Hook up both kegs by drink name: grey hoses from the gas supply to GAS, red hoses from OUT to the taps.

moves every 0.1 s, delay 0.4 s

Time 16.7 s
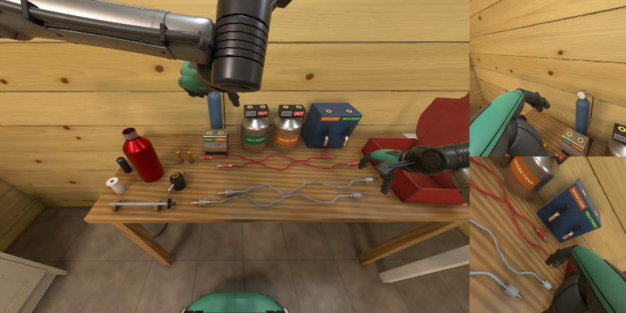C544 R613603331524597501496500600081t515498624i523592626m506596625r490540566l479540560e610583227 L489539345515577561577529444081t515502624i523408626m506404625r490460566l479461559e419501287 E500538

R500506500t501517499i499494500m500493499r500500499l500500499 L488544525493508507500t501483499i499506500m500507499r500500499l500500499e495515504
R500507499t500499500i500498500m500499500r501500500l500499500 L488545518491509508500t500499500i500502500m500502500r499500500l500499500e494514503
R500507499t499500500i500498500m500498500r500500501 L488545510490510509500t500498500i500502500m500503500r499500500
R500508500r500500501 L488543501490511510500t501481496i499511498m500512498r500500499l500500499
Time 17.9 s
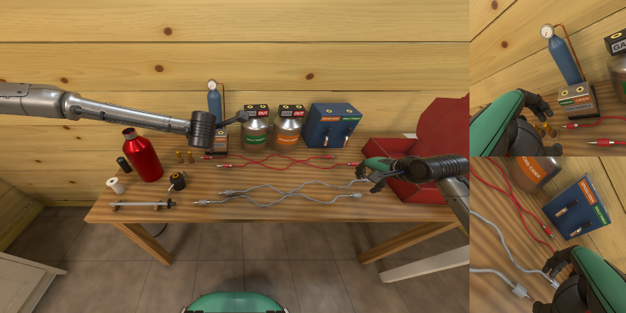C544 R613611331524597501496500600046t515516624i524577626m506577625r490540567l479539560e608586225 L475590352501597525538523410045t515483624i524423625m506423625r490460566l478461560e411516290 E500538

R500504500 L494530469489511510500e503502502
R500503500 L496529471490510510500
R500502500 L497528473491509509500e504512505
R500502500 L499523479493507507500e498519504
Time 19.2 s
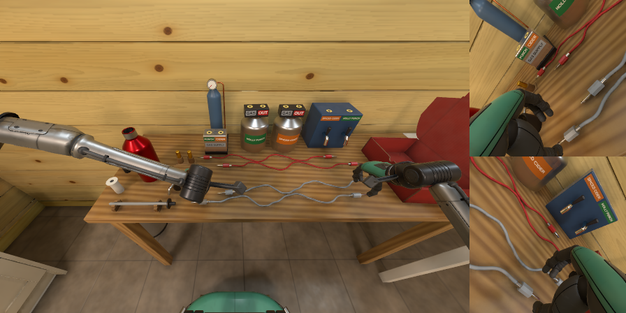C544 R613615331524597501496500600046t515516624i524577626m506577625r490540567l479539560e607587224 L470615325476597499504500400046t515484624i524423625m506423625r490460566l478461560e410524292 E500538

L500499500e487538490
Le489537489
R500500500 Le492536488
L500499500e494536487
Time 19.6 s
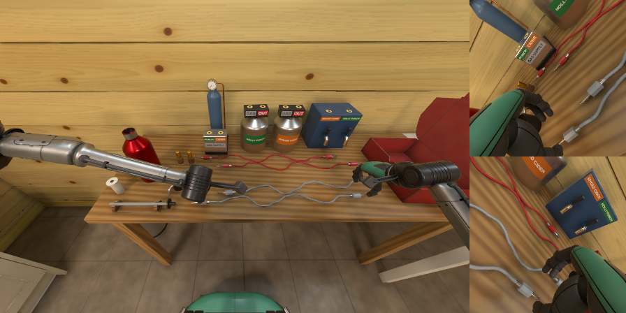C544 R613615331524597501496500600046t515516624i524577626m506577625r490540567l479539560e607587224 L470616325476597498504499400046t515484624i524423625m506423625r490460566l478461560e404537289 E500538

L500499500501500499500e496535486
L500500500e498535485
Le501534485
Le504534484
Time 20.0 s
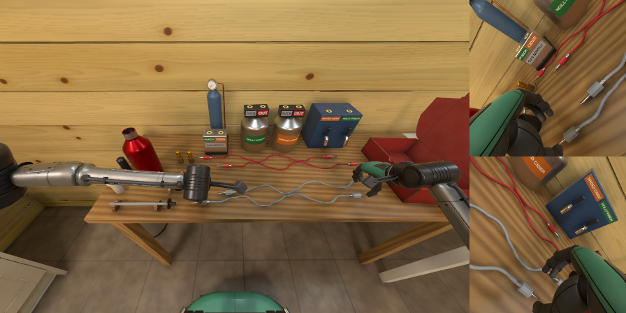C544 R613616331524597501496500600046t515516624i524577626m506577625r490540567l479539560e607587224 L470616325476597498504499400046t515484624i524423625m506423625r490460566l478461560e401552284 E500538

Le506533484
L500499500e508532483
Le510533482
L500499501e512532480
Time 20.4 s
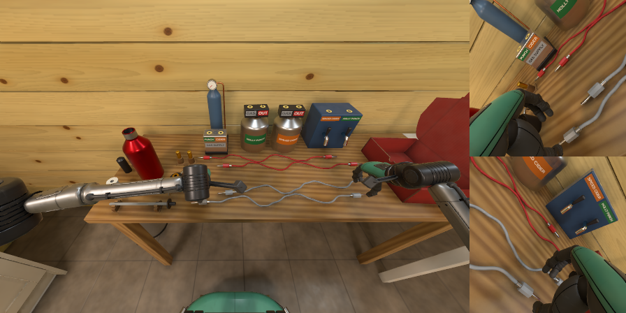C544 R613615331524597501496500600046t515516624i524577626m506577625r490540567l479539560e607587224 L470616325476597499504500400046t515484624i524423625m506423625r490460566l478461560e400563280 E500538

L500500501500499500500e515532479
L499500500e515527480
Le509517488
hold
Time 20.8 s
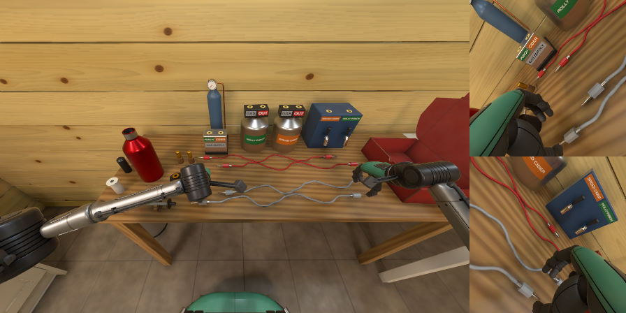C544 R613615331524597501496500600046t515516624i524577626m506577625r490540567l479539560e607587224 L470615325476597499503500400046t515484624i524423625m506423625r490460566l478461560e404580270 E500538

hold
hold
hold
R499507499t500505500i500495500m500495500 L500508500t500495500i500505500m500505500
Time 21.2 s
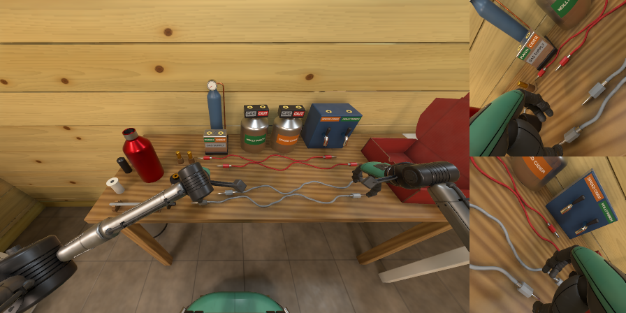C544 R613616331524597501496500600046t515516624i524577626m506577625r490540567l479539560e607587224 L470616325476597499504500400046t515484624i524423625m506423625r490460566l478461560e408588265 E500538

R499515498500499499500 L500517500
R499520498i500494500m500495500 L500523499500501500500t500495500i500505500
R499520499500499500500t500504500i500494500m500495500 L500524499t500496500i500505500m500505500
R499518499t500504500 L501522500i500505500
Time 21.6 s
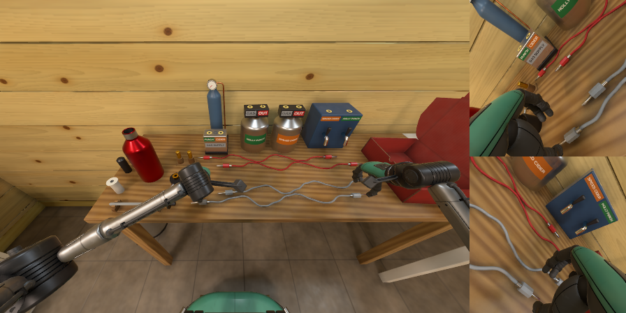C544 R613616331524597501496500600046t515517624i524577626m506577625r490540567l479539560e607587224 L470616325476597499504500400046t515483624i524423625m506423625r490460566l478461560e408588265 E500538

R500515499t500504500 L500519500t499497500
R500512500t500505499i500497499m500498499r500500499 L501514500t500501500i500501500m501500500
R500508500t501515497i499492498m500492498r500500497l500501498 L500509500t500490498i499506498m500505498r500500498l501500499
R500504500t500501500i500501500m501500500r500500499l500501500 L500505499500500499500t502477494i499511497m500511496r500500497l501500497
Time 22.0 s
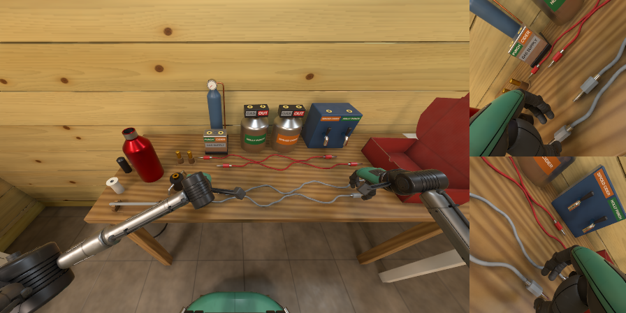C544 R613624330524597501495500600033t515522624i524569626m506570625r490540567l479539560e605589222 L470625325475597499503500400033t516477624i524430625m506430625r490460566l478461560e408590262 E500538

Rt500497501m500502501r500500501 Lt503468488i498516495m499516494r500500497
R500503499t499493501i501505501l500500501 Lt499507502i501496501m500496502r500500501l500500501
Lt499511503i501494502m500494503l500500502
Rt500500501 L500503499l500500502
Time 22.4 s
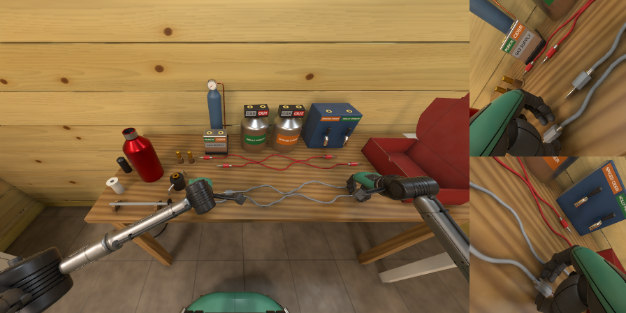C544 R613628331524597502495499600018t516532623i523564624m506564624r490540565l479539559e604589222 L470630325476597500503501400023t515472623i523435624m506434624r490460565l479461559e408590261 E500538

R500501500t500505500i501499501m500495500 L500502499t500493499i500500501m500504499r500499500
R500499500i501498501 L500500500t502480494i500506498m500511496r500500497l500500498
Rt500506500i500497501m500495500 L500499500t503473491i499510497m500514495l501500497
Rt500505500i500495500m500495500 Li499511497r500500497
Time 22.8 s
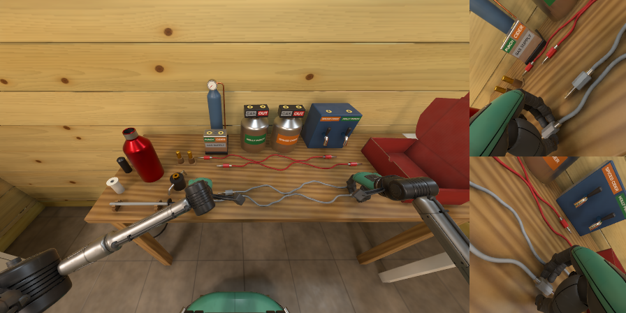C544 R613628331524597502495499600026t515526624i523565624m506568625r490540566l478539560e604589222 L470630325476597500503501400021t515471624i523436624m506434625r490460565l479461559e408590261 E500538

Rt500504500i500494500m500495500 Lt502481493r500500497l501499497
Rt500499500i500494500m501500500 L500500500m499511496r500500497
R500502500t501508498i499497499m500497499r500500499l501500499 L500501500t502480493i499511497r500500497l500500498
R500503500t502519494i498493497m500493496r500500497l501500498 L500502500r500500497l500500498
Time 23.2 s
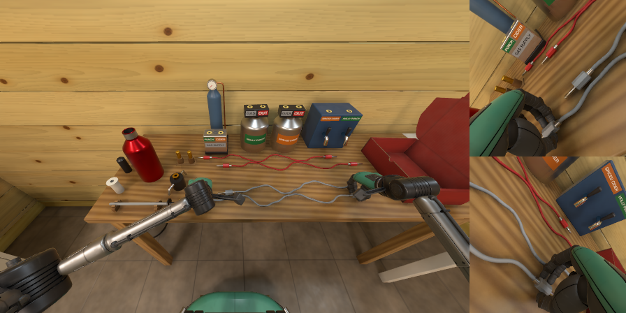C544 R613627330524597502495499600018t515531625i524564626m506563625r490540566l478539560e604589222 L470630325476597499503500400014t516465623i523436624m506437624r490460563l479461557e408590260 E500538

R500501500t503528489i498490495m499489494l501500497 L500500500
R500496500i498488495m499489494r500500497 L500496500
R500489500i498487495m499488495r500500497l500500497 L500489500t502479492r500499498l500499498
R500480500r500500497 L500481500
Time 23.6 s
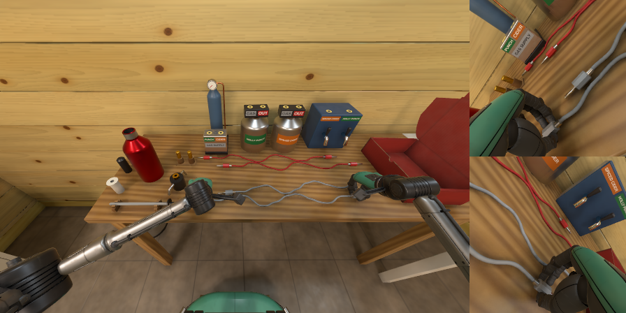C544 R613627331524597502495499600015t515531625i524561626m506561626r490540566l479539559e604589222 L470630325476597499503500400013t516466623i523437625m506438624r490460560l479460554e408590260 E500538

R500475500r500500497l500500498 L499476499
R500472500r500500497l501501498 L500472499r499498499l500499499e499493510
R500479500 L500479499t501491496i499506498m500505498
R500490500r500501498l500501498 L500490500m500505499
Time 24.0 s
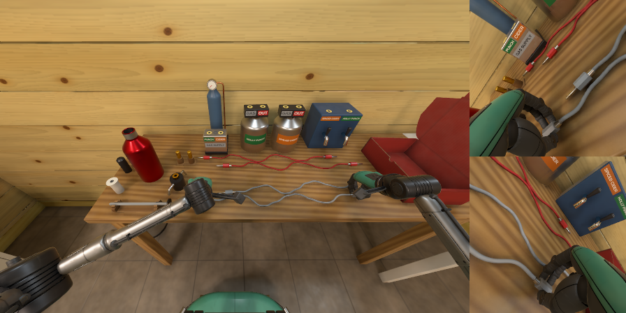C544 R612626330524597501495500600013t515534624i523561625m506561625r490540562l479539556e604589222 L470628325476597499503500400013t516466623i524437625m506438625r491460558l479460552e408590261 E500538

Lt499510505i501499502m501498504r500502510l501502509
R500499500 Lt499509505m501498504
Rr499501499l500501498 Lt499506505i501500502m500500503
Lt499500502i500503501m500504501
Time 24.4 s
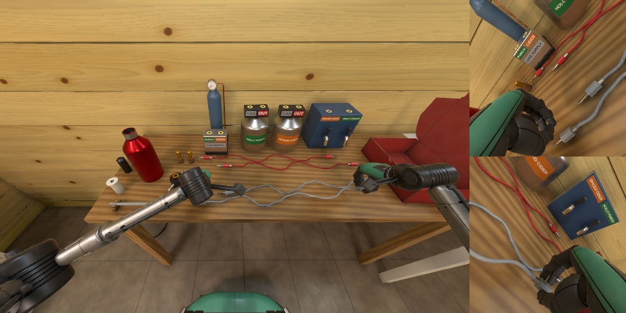C544 R612615330525597502495500600013t515534624i523561625m506561625r490540559l479540553e607586223 L470618325476597499503500400000t516452619i523444623m506447621r490458556l478458551e408588264 E500538

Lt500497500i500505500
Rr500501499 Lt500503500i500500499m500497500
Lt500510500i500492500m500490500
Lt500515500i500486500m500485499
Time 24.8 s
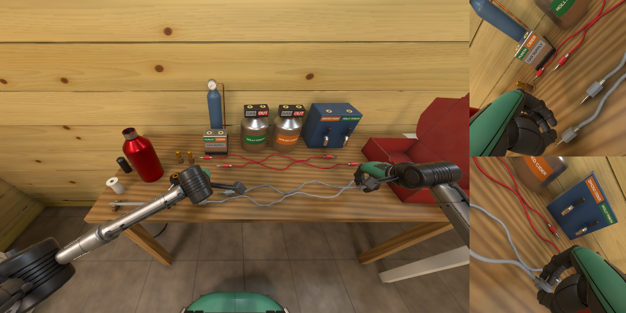C544 R613615330524597501495500600013t515534624i523561625m506561625r490541558l479541552e607586224 L470617325476597499503500400002t515460624i524443625m507445625r490460565l479461559e408588264 E500538

Lt500518500i500483501m500483500
Lt500516500i500484500m500484500
Lt500511500
hold
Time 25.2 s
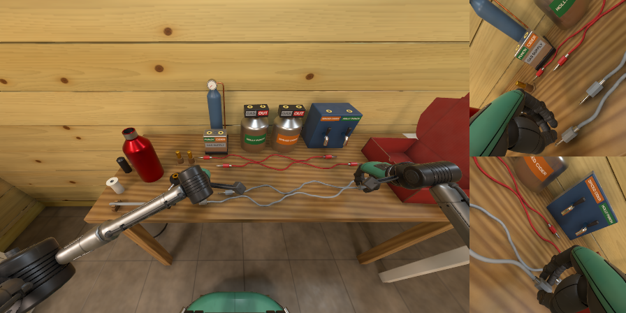C544 R613615330524597501495500600013t515534624i523561625m506561625r490542556l478542551e607586224 L470617325476597499503500400009t515465625i524441625m506441626r490460566l479461560e408588264 E500538

Lt500495500i500502500m500502500
L500506500t500491500i500505500m500505500
L500513500t500493500i500506500m500505500
L500518500500499500500t500496500i500506500m500506500
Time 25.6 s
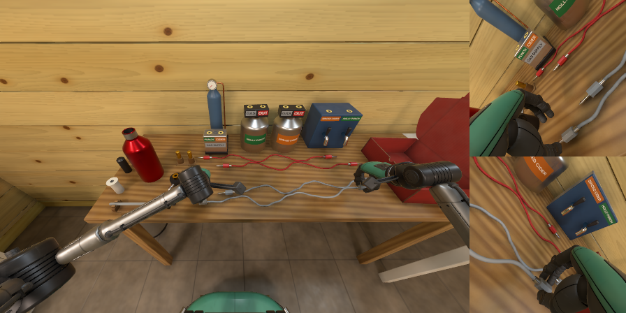C544 R613615330524597501495500600013t515534624i523561625m506561625r490542556l478542551e607586224 L470617325476597499503500400044t515482625i524423626m506424626r490460566l479461560e408588264 E500538

L500519500t500498499i500502499m500502499
L500518500t501490498i499504499m500505499r500500499l500500499
L500517500t500499500i500501500m500501500r500500501l500501500
L500513500t500492498i499505499m500505499r500500499l500500499
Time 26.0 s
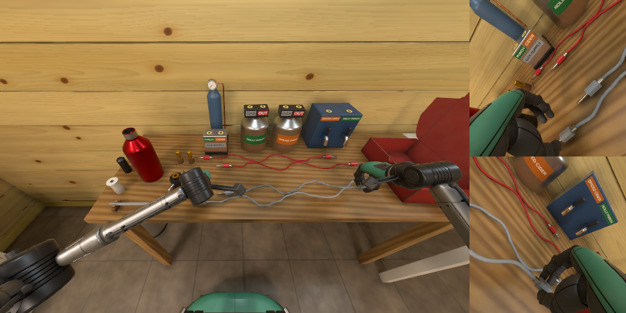C544 R613615330524597501495500600013t515534624i523561625m506561625r490542556l478542551e607586224 L470621325476597499503500400032t515475625i524428626m506428626r490460566l479461560e408589263 E500538

L500509500t499505501i500500501m500500501r500500501l500500501
L500505500
Lm500498501
L500502499i501497501m500499500
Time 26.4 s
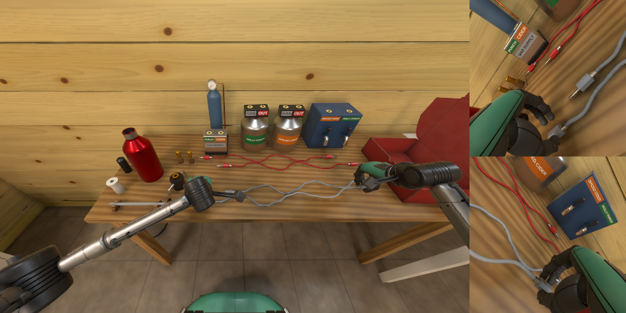C544 R613615330524597501495500600013t515534624i523561625m506561625r490542556l478542551e607586224 L470629325476597499504500400024t516470624i524432625m506432625r490460566l479461559e408590261 E500538

Li501497501
Lt500498500i501499501m500502500l500500499
Rt502525490r500501499 L500501499t500494500i501503501m500505500
L500500499i501504500m500505500
